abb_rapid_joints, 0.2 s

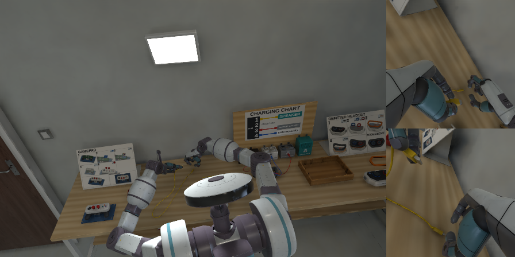R joints 104 22 -86 58 91 -47 -18, 948 -19 844, -1 1 -100, 65 76 0, 12, tips 24 35 133, 26 79 135, 9 55 92. L joints 74 37 -40 98 61 -71 114, 839 92 955, 16 -90 -41, -54 -43 72, 2, tips 22 -43 153, 25 -74 155, 9 -56 79. Torso joints 433. Base. Camera -487 144 2186, 81 -11 -57, -22 -97 -12
T_ROB_R: MoveAbsJ [104.2,21.5,-86.1,57.8,91.4,-46.9,-17.8], vmax, fine, tool0;
T_ROB_R: g_MoveTo 11.5;
T_ROB_R: Set_thumb [24.2,35.0,133.4];
T_ROB_R: Set_index [26.2,79.4,134.9];
T_ROB_R: Set_middle [8.8,54.5,92.4];
T_ROB_L: MoveAbsJ [73.6,37.3,-39.8,97.6,61.3,-70.6,114.3], vmax, fine, tool0;
T_ROB_L: g_MoveTo 1.8;
T_ROB_L: Set_thumb [21.7,-42.6,152.8];
T_ROB_L: Set_index [25.3,-73.7,154.7];
T_ROB_L: Set_middle [8.6,-56.0,78.5];
Set_torso [433.2];
Set_base [0.0,0.0,0.0];

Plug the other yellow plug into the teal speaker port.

T_ROB_R: MoveAbsJ [103.8,21.5,-86.1,57.9,91.1,-46.6,-17.7], vmax, fine, tool0;
T_ROB_R: g_MoveTo 4.9;
T_ROB_R: Set_thumb [25.3,40.0,131.3];
T_ROB_R: Set_index [27.2,74.4,132.9];
T_ROB_R: Set_middle [8.8,53.5,88.4];
T_ROB_L: g_MoveTo 0.0;
T_ROB_L: Set_thumb [25.8,-62.4,145.9];
T_ROB_L: Set_index [27.9,-53.1,146.8];
T_ROB_L: Set_middle [8.7,-56.0,78.4];
Set_base [-0.1,-0.2,0.0];
